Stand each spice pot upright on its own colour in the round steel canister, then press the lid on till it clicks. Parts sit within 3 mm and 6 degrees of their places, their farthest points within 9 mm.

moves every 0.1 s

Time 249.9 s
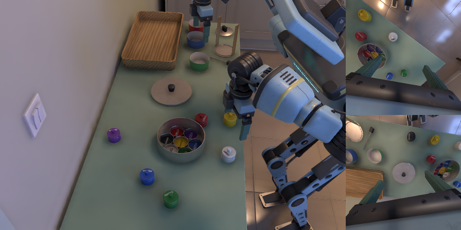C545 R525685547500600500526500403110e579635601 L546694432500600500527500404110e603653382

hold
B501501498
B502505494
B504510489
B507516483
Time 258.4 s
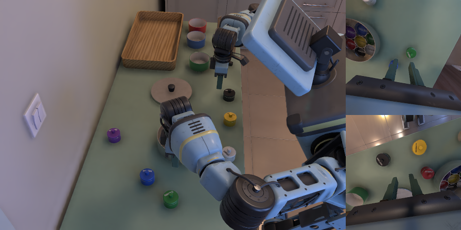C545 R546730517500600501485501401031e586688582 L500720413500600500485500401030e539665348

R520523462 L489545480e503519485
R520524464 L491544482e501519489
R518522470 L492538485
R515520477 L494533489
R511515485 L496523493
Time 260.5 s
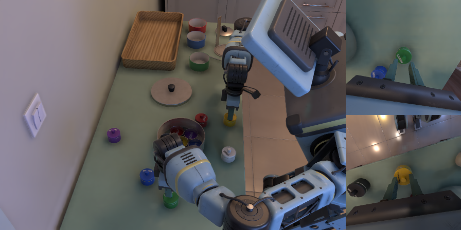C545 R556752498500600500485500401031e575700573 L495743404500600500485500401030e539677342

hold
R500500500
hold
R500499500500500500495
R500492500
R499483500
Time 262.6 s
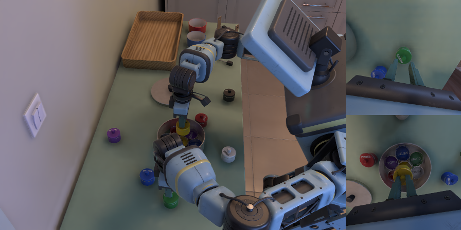C545 R506734469500600500485500401014e548688534 L495743404500600500485500401030e539677342

hold
hold
hold
hold
R499508499 L500503500
R498516497 L501506500
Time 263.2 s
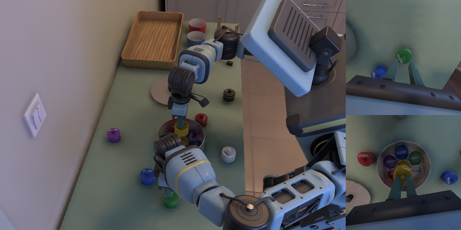C545 R505735469500600500485500401014e548689533 L495744404500600500485500401030e539677342

R498522497 L501509499
R499524499 L501510499
R500523500 L500510500
R500520500 L500510500
R500516500 L500509500
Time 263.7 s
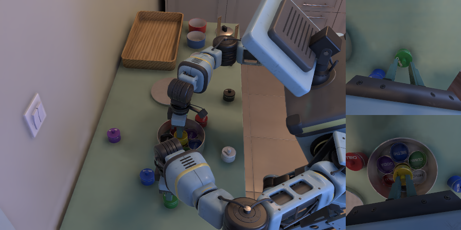C545 R505747468500600500485500401014e548696532 L495749404500600500485500401030e539680342

R500511500 L500508500
R500507500 L500506500
R501504500 L500504500
hold
R500500500
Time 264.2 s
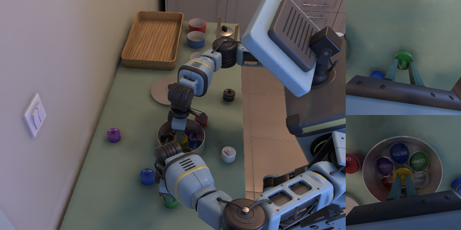C545 R505751468500600500485500401014e548698533 L495752404500600500485500401030e538681342

R500501501500500500517 L500500500500500500480
hold
R500500500
hold
L500499500
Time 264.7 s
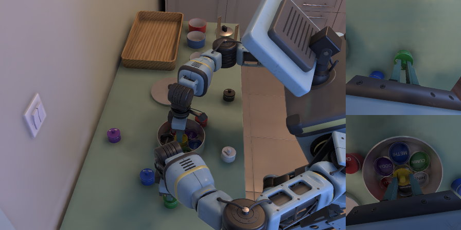C545 R505751468500600500485500401031e548698533 L495752404500600500485500401013e538681342

R500495500e499493500 L500492500500500500496
R500488500 L500484500500500500504
R502481503 L501475503e502486501
R504477506 L503468508
R510479514 L506467520
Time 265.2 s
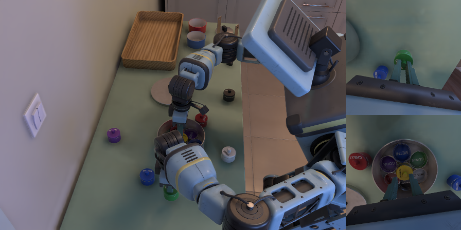C545 R506743470500600500485500401031e549693534 L496740406500600500485500401013e539676343

R516483522 L509471532
R519489528 L511478541
R520495529 L512487545e488488532
R521498529 L512494547e488492534
R521500529 L513498547e489495535
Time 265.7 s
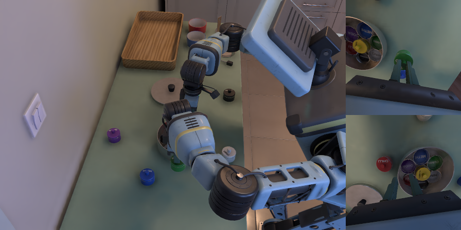C545 R517738485499600500485499401031e555692550 L502731430500600499485499401013e533670358

R521501529 L513501547e490497537
R520502528 L512503546e491499538
R517502525 L511505540e493501535
R514502520 L509506532e496501527
R511502514 L506505522
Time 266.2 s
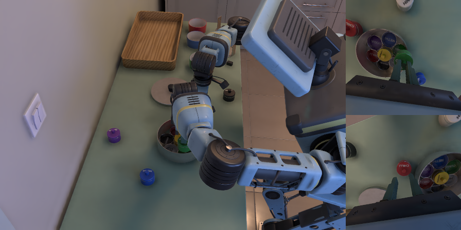C545 R526740499500600499485499401031e565693565 L508734451500600499485499401013e528670377

R507501509 L504503514
L502501507
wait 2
R500500500
hold
R500501499 L499501500
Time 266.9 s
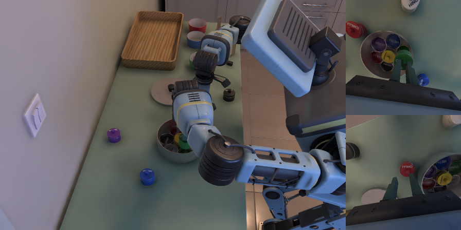C545 R527740500500600500485500401031e567693567 L508734454500600500485500401013e528670380

R499502496 L499504500
R498505494 L500509500
R498507493 L500514500
R498511494 L500519500
R499514495e497503496 L500523500
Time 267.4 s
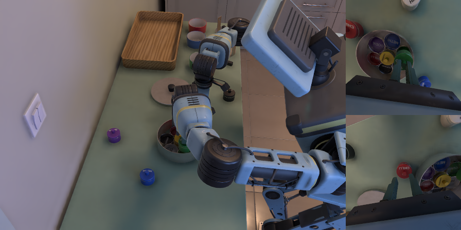C545 R526742497500600499485499401031e565695565 L508739454500600500485500401013e527674381

R500515498 L500522500
R500514499 L500519500
R500513500 L500514500
R500511500 L500511500
R500508500 L500507500e500500501
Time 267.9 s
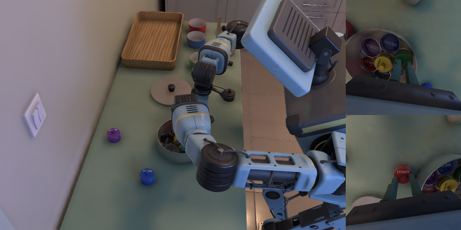C545 R526750497500600500485500401031e565698564 L508749454500600500485499401013e526679381

R500505500 L500504500
hold
R500501500
R500500500501500500480 L500500500500500500517
hold
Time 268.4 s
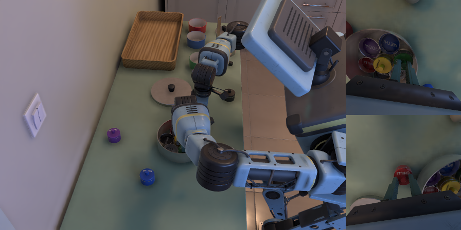C545 R526752497500600500485500401021e565698564 L508751454500600500485500401016e526678381

R500500500500500500500
R500500500500500500495
hold
hold
R500499500 L500498500
R500494500 L500493500
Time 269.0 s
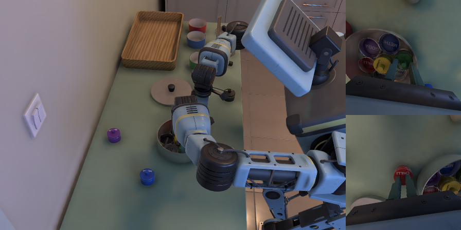C545 R526752497500600500485500401014e565698564 L508751454500600500485500401030e526678381

R500487500 L499486499
R499479500 L494478495
R498472499 L487474490
R493467496 L476480482
R487466492 L468489475
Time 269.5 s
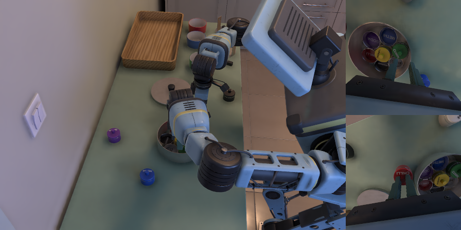C545 R525739496500600500485500401014e564693563 L503740450500600500485500401030e527674378

R478474487 L463495471e502500485
R471484483 L463500470e501503488
R467494482 L463504471e500507491
R466501482499500500500e484496473 L464508472e499507494
R470505483 L468509476
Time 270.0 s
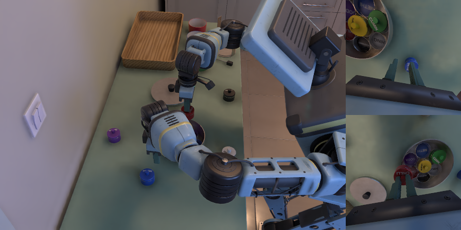C545 R510732487501600500485500401014e555688549 L483741433500600500485500401030e528677372

R476505486 L475508481
R484505491 L484506487
R490504495 L489504491
R495502498
R498501499 L499501499
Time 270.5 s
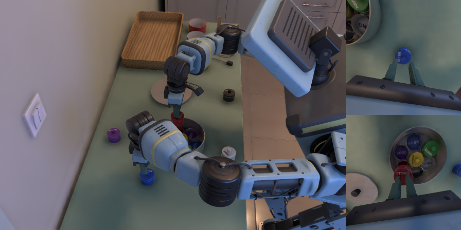C545 R501734482500600500485500401014e551688542 L474744426500600500485500401030e527680372

hold
L500500500
R501501500
R500508500 L500503500
R499515499 L500506500
R499521499 L500509500
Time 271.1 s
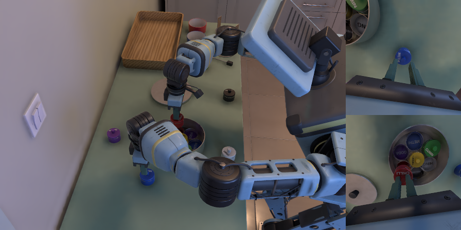C545 R501738482500600500485500401014e551690541 L474745426500600500485500401030e527681372

R499524499 L500509500
R500523500 L500510501
R500519500 L500510501
R500515500 L500509500
R500511500 L500507500
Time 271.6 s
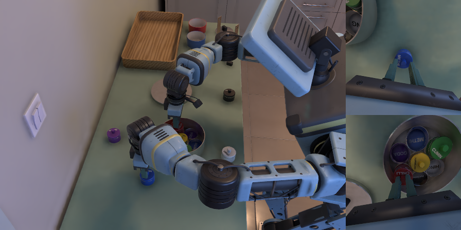C545 R501749482500600500485500401014e551697541 L474750426500600500485500401030e527683372

R500507500 L500505500
R500504500 L500503500
hold
L500501500
R500501500500500500517 L500501500501500500480
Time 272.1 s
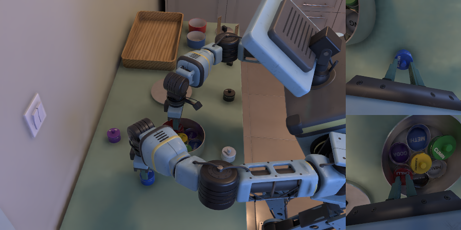C545 R501751482500600500485500401014e551698541 L474752426500600500485500401030e527684372

hold
L500500500500500500500
hold
L500499500500500500495
hold
R500498500
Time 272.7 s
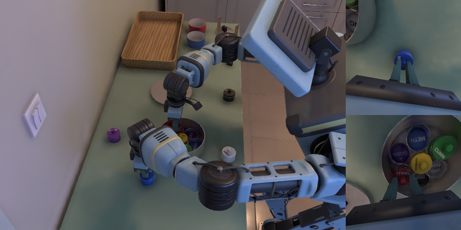C545 R501751482500600500485500401031e551698541 L474752426500600500485500401013e527684372

R500492500e499492500 L500494500
R501485501 L500487500
R506478506 L501478501e501485501
R514475512 L504473503
R524479521 L511470509
